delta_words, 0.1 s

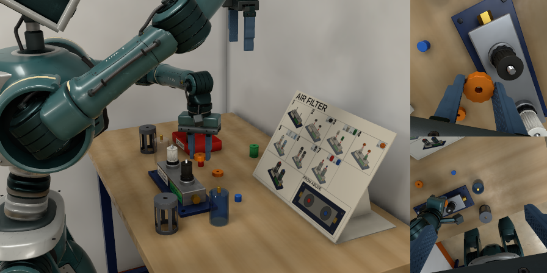R 79 197 1115, 0 100 0, 22 0 -98, 110. L -22 542 1260, -1 100 0, -97 0 25, 35. Base. Camera 674, -1 36 93, 100 1 0

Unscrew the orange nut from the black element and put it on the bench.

R right 0 L right 40 down 32 away 22 cw 16 close 35 B500500500
